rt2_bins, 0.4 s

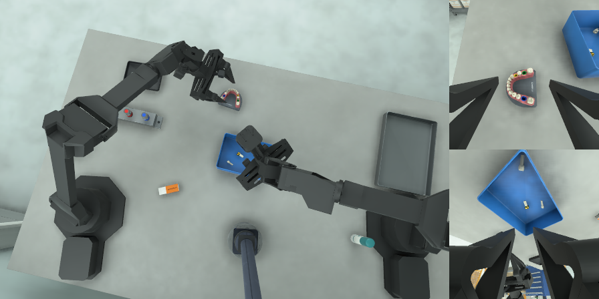R 232 -1 129, 34 29 -89, -69 72 -3, 24. L 438 77 71, -20 -62 -76, -95 31 -1, 66. Camera 107 67 904, 18 1 -98, 6 -100 0

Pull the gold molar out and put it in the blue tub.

0 119 116 142 128 128 127 164 128 131 142 128 128 128 2
